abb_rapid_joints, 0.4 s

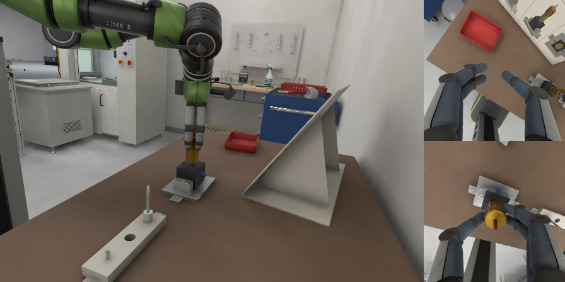R joints -25 29 56 40 -84 89, 556 78 120, 0 0 -100, 38 -93 0, 28, tips 0 -23 145, 12 22 147, -12 23 147. L joints 30 -7 116 45 -86 85, 488 350 218, 40 13 -91, 45 -89 7, 25, tips 0 22 145, 12 -21 146, -12 -21 146. Torso joints 829. Base. Camera 747 -446 296, -26 92 -30, 95 29 8
T_ROB_R: MoveAbsJ [-24.9,28.8,56.5,40.2,-84.4,89.0], vmax, fine, tool0;
T_ROB_R: g_MoveTo 28.0;
T_ROB_R: Set_thumb [0.0,-22.5,145.2];
T_ROB_R: Set_index [11.5,22.3,146.6];
T_ROB_R: Set_middle [-11.5,22.9,146.6];
T_ROB_L: MoveAbsJ [29.8,-7.2,115.7,45.2,-86.4,84.8], vmax, fine, tool0;
T_ROB_L: g_MoveTo 25.4;
T_ROB_L: Set_thumb [0.0,21.6,145.5];
T_ROB_L: Set_index [11.5,-20.9,146.4];
T_ROB_L: Set_middle [-11.5,-20.9,146.4];
Set_torso [828.9];
Set_base [0.0,0.0,0.0];

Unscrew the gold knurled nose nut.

T_ROB_R: MoveAbsJ [-25.2,32.4,50.5,38.6,-92.2,75.0], vmax, fine, tool0;
T_ROB_R: g_MoveTo 12.2;
T_ROB_R: Set_thumb [0.0,-0.7,135.9];
T_ROB_R: Set_index [11.5,3.5,139.8];
T_ROB_R: Set_middle [-11.5,4.6,140.0];
T_ROB_L: g_MoveTo 26.1;
T_ROB_L: Set_thumb [0.0,22.3,145.9];
T_ROB_L: Set_index [11.5,-21.2,146.5];
T_ROB_L: Set_middle [-11.5,-21.2,146.5];
Set_base [0.1,0.2,0.0];
